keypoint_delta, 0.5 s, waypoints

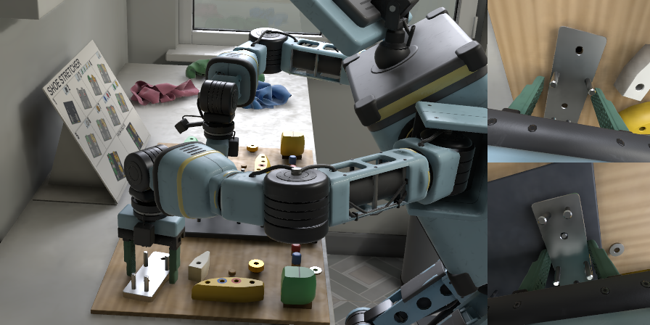R -35 718 1543, 0 100 0, 4 0 100, 56. L -143 732 1190, 0 100 0, 96 0 -27, 72. Base. Camera 757, 1 39 92, 100 -3 0

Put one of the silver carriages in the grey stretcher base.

R500501501500500488501501508 L500500500454499513544499488 B500500500
